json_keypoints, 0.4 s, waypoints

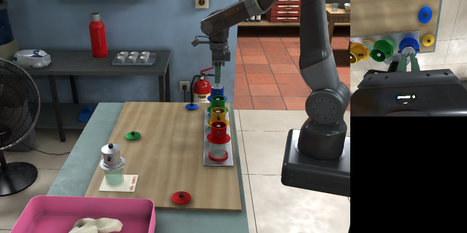R 457 -153 177, 0 0 -100, 25 -97 0, 11. Base. Camera 151 1195 748, 30 -83 -47, -95 -33 -2
{"arm": {"points": [456.8, -153.4, 297.5, 452.7, -138.4, 177.5, 460.4, -168.1, 177.4]}, "base": [0.0, 0.0, 0.000]}

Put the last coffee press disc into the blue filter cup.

{"arm": {"points": [456.9, -152.5, 268.6, 454.3, -143.2, 148.6, 459.5, -162.6, 148.7]}, "base": [0.1, 0.0, 0.000]}
